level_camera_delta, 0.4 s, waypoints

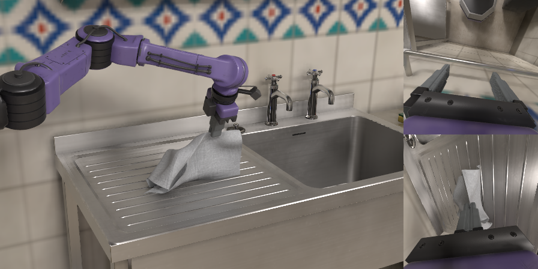R 37 518 1446, -15 90 41, 41 44 -80, 2. L -790 332 1419, 0 100 0, -90 0 -43, 94. Camera 683, 0 34 94, 100 0 0

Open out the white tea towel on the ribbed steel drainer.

R513376385475508472503 L501500500
